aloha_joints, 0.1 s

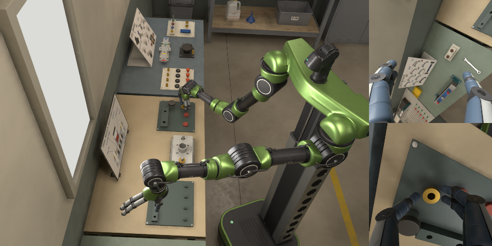R joints 66 21 70 -13 -53 -159, 306 -760 887, 0 0 -100, -13 99 0, 42, tips 0 -30 146, 12 29 147, -12 29 147. L joints -4 92 12 3 -115 4, 845 159 1351, 49 -3 -87, -87 -1 -49, 126, tips 0 75 145, 12 -74 147, -12 -74 147. Torso joints 737. Base. Camera 972 828 2561, -27 -63 -73, -93 35 4
[-0.072, 1.614, 0.212, 0.051, -2.002, 0.076, 1.00, 0.000, 0.075, 0.145, 0.012, -0.074, 0.147, -0.012, -0.074, 0.147, 1.144, 0.372, 1.217, -0.232, -0.925, -2.767, 0.33, 0.000, -0.030, 0.146, 0.012, 0.029, 0.147, -0.012, 0.029, 0.147, 0.737, 0.000, 0.000, 0.000]

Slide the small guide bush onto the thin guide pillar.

[-0.072, 1.614, 0.211, 0.051, -2.002, 0.076, 1.00, 0.000, 0.075, 0.145, 0.012, -0.074, 0.147, -0.012, -0.074, 0.147, 1.143, 0.372, 1.218, -0.232, -0.925, -2.767, 0.29, 0.000, -0.025, 0.146, 0.012, 0.025, 0.147, -0.012, 0.025, 0.147, 0.737, 0.000, 0.000, 0.000]
